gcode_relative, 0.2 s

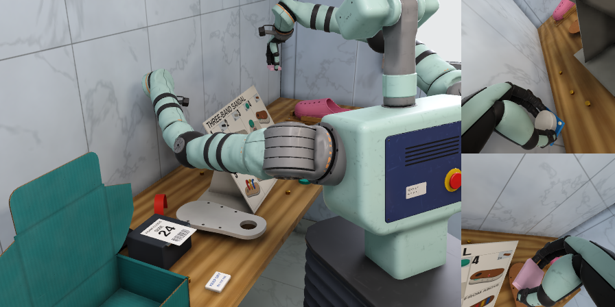R 682 -62 357, 0 0 -100, 97 -24 0, 41, tips 12 11 105, 20 64 105, 6 64 105. L 701 281 184, 0 0 -100, -86 51 0, 29, tips 13 -18 105, 20 -59 105, 6 -60 105. Base. Camera -626 674 695, 84 -37 -40, -41 -91 -2

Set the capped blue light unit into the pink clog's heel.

T1 G91 G1 X0.2 Y-0.5 Z0.8 A0.3 B-0.2 C0.2 S26.5
T2 G91 G1 X4.7 Y-5.9 Z43.3 A0.0 B0.0 C0.0 S13.9
